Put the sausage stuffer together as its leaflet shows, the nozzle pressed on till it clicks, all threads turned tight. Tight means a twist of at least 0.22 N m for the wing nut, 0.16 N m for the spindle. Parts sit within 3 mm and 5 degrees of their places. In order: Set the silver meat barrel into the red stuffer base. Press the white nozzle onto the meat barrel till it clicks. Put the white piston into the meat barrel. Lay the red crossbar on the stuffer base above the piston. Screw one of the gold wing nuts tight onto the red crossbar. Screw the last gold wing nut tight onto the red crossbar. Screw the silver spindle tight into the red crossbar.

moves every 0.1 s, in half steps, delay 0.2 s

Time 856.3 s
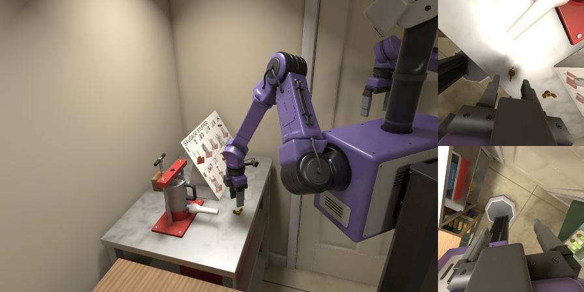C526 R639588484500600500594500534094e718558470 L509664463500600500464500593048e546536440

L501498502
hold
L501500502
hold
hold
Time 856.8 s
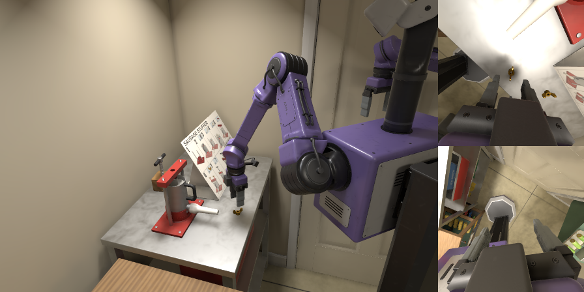C526 R639588484500600500594500534094e718558470 L509663463500600500464500593048e546536440

hold
L500514500
L501530502
L501548502
L501556502
L500558500502498499500
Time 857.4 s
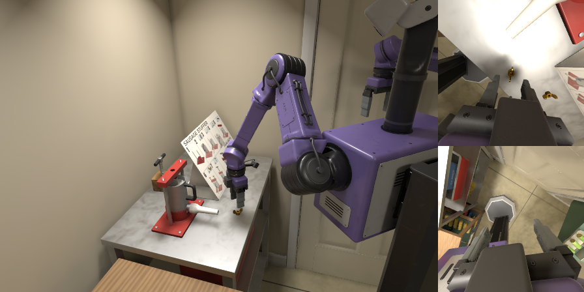C526 R639588484500600500594500534094e718558470 L510666463500600500464500593048e545537441

L500554500
L500540500
L500526500
hold
hold
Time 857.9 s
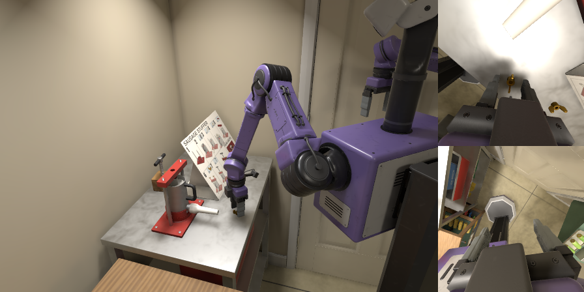C526 R639588484500600500594500534094e719558470 L510677463500600500463500593048e537544446

hold
L500500500500500500460
L500500500500500500460
L500500500500500500464
hold
